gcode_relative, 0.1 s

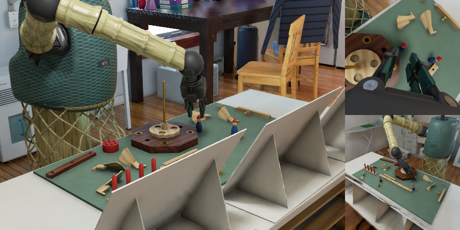R 733 -52 121, -24 46 -85, 89 45 -1, 30. Base. Camera 1743 -1376 702, -61 72 -34, 77 64 -2

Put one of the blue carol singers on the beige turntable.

G91 G1 X-7.7 Y14.3 Z-1.6 A-0.3 B-0.2 C0.1 S30.5
